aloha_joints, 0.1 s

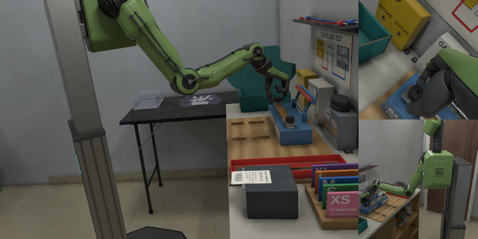R joints 24 7 84 -71 11, 616 -229 958, 0 0 -100, 98 -21 0, 20, tips 15 22 124, 15 72 126, 6 43 73, -10 40 65. Torso joints 851. Base. Camera -188 -1217 1317, 34 89 -31, 91 -39 -12
[0.412, 0.130, 1.462, -1.243, 0.200, 0.21, 0.015, 0.022, 0.124, 0.015, 0.072, 0.126, 0.006, 0.043, 0.073, -0.010, 0.040, 0.065, 0.851, 0.000, 0.000, 0.000]

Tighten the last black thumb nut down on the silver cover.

[0.418, 0.132, 1.486, -1.273, 0.200, 0.38, 0.015, 0.008, 0.124, 0.015, 0.086, 0.126, 0.006, 0.044, 0.073, -0.010, 0.040, 0.066, 0.851, 0.000, 0.000, 0.000]
